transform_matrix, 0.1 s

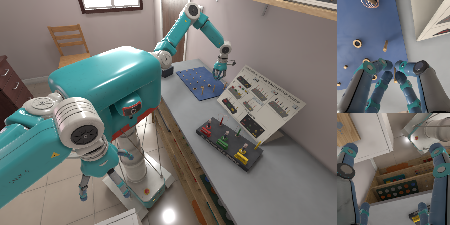R 338 -248 324, 0 0 -100, 0 100 0, 126, tips 0 -73 123, 72 0 123, 0 72 123, -72 0 123. L 215 674 150, 1 -1 -100, 100 5 0, 11, tips 0 12 123, 12 0 123, 0 -12 123, -12 0 123. Base. Camera 577 -288 745, -46 55 -70, 76 65 2
right matrix: -1.000 0.000 -0.002 0.338 0.000 1.000 0.001 -0.248 0.002 0.001 -1.000 0.324; gripper: 0.126; thumb: 0.000 -0.073 0.123; index: 0.072 0.000 0.123; middle: 0.000 0.072 0.123; ring: -0.072 0.000 0.123
left matrix: -0.049 0.999 0.005 0.215 0.999 0.049 -0.005 0.674 -0.005 0.005 -1.000 0.150; gripper: 0.011; thumb: 0.000 0.012 0.123; index: 0.012 0.000 0.123; middle: 0.000 -0.012 0.123; ring: -0.012 0.000 0.123
base: 0.000 0.000 0.000

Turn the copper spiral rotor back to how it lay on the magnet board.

right matrix: -1.000 0.000 -0.001 0.339 0.000 1.000 0.000 -0.248 0.001 0.000 -1.000 0.324
left matrix: 0.029 1.000 0.001 0.221 1.000 -0.029 0.003 0.715 0.003 0.001 -1.000 0.144
